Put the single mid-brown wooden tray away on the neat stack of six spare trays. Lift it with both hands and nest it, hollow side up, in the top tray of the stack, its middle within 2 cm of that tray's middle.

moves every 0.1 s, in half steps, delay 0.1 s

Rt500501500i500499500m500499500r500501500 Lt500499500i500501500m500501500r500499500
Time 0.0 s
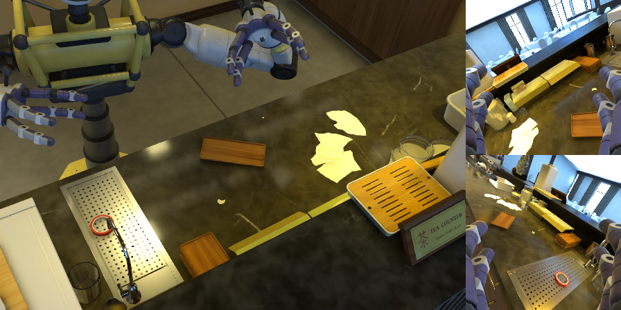C548 R398765518598507483487459410202t529383735i529616735m471616735r471384735e272869528 L548746577517507402411543488202t529617735i529383734m471383734r471617734e584839700

R508500503502500501500t500512500i500488500m500488500r500512500 L503502492502498504500t500488500i500512500m500512500r500488500
R520500506503500502500 L506504483505494508500i500512500m500512500r500488500
R535500508505500503500t500510499i500489499m500489499r500510499 L511510471509490513500t500490500i500511500m500511500r500489500
R546502510506500506500t500506499i500490499m500490499r500510499 L511520467511488516500t500494500i500511500m500511500r500489500
R548504509506500506500t500505500i500489500m500489500r500511500 L510526469511488516500t500495500i500511500m500511500r500489500
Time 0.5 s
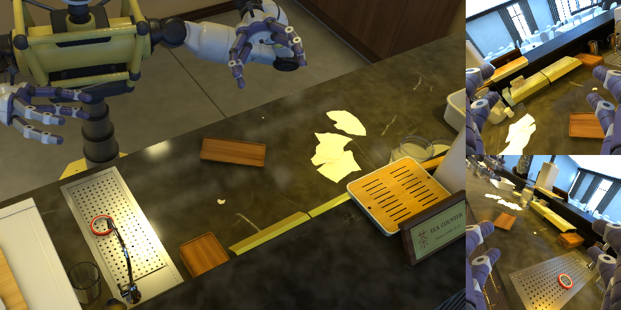C548 R405765519598510483488461408176t529398734i529600734m471600734r471400735e277865526 L550749571523515404408536484177t529602735i529399735m471399735r471601735e586826706

R540504509505500503500t500506500i500488500m500488500r500512500e534488491 L506524475508490514500t500495500i500511500m500511500r500489500
R534506510505500503500t500508500i500488500m500488500r500512500e533492493 L506520480506490513500t500493500i500511500m500511500r500489500
R532504509505500503500t500508500i500488500m500488500r500512500 L505520482507492511500t500492500i500511500m500511500r500489500e505484470
R540504509505500503500t500508500i500488500m500488500r500512500 L505526477508490514500t500491500i500511500m500511500r500489500e506510423
R550510511506500506500t500508500i500495500m500495500r500505500 L504534472510486518500t500491500i500510500m500510500r500490500e505516392
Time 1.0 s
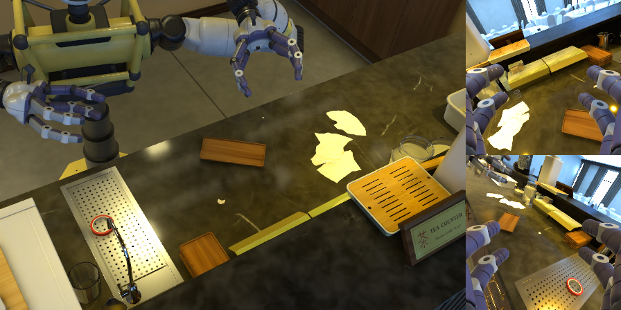C548 R415766522598514484490466407145t529410734i529581734m471581734r471419734e285862523 L552756566530525408406525476147t529590735i529417735m471417735r471583735e588816703

R559512511507500507500t500509500i500495500m500495500r500505500 L501540468512482519500t500491500i500504500m500504500r500496500e502508388
R563510516507500507500t500510500 L500540469513478520500t500491500i500504500m500504500r500496500e499486397
R568514520510500506500t500501500i500494500m500494500r500505500 L500544469514474523500t500495500i500501500m500501500r500499500e496482398
R572516517510500506500t500509501i500481500m500481500r500519500 L499544468512474522500t500496500i500512500m500512500r500488500e492478408
R574520518507500507500t500504500i500500501m500500501r500501500 L495546471513474520500t500497500i500501500m500501500r500499500e493472422
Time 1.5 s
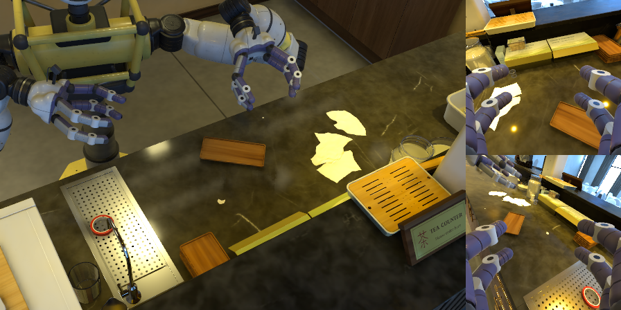C548 R433771525596522485492473404124t529421735i529570734m471570734r471429734e299856521 L553768558541541418409510459128t529579735i529426735m471426735r471574735e587815677

R575518519507502507500t500511500i500492500m500492500r500509500 L494542475513472520500t500493500i500509500m500509500r500491500e492460431
R574520518508502505500t500499500i500510500m500510500r500491500 L493540477512472519500t500498500i500495500m500495500r500505500e489458436
R575524519510502506500r500493500 L492542476512472519500e487462438
R575522519509500508500t500496500 L492540476510472518500e490450456
R572520522507500507500e535488501 L491534480509474515500e493432481
